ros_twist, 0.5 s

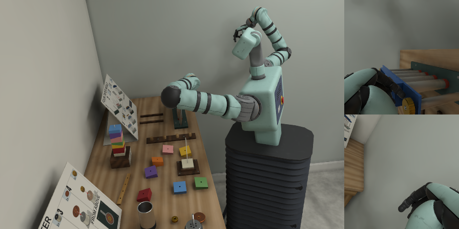R 259 -485 1251, 12 6 -99, 97 -24 10, 23, tips 12 15 104, 13 64 105, 5 36 62. L 459 27 1052, 58 10 -81, -17 99 0, 21, tips 13 -16 104, 13 -63 105, 5 -36 62. Base. Camera -176 1335 1748, 41 -78 -47, -90 -42 -9

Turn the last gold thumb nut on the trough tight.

right_twist: {linear: {x: 0.000, y: 0.000, z: 0.000}, angular: {x: 0.00, y: 0.00, z: 0.00}}
right_gripper: {position: 0.023}
right_thumb: {thumb_x: 0.000, thumb_y: 0.000, thumb_z: 0.000}
right_index: {index_x: 0.000, index_y: 0.000, index_z: 0.000}
right_middle: {middle_x: 0.000, middle_y: 0.000, middle_z: 0.000}
left_twist: {linear: {x: 0.009, y: 0.002, z: 0.000}, angular: {x: 0.02, y: 0.00, z: 0.47}}
left_gripper: {position: 0.021}
left_thumb: {thumb_x: 0.000, thumb_y: 0.000, thumb_z: 0.000}
left_index: {index_x: 0.000, index_y: 0.000, index_z: 0.000}
left_middle: {middle_x: 0.000, middle_y: 0.000, middle_z: 0.000}
cmd_vel: {linear: {x: 0.000, y: 0.000}, angular: {z: 0.000}}
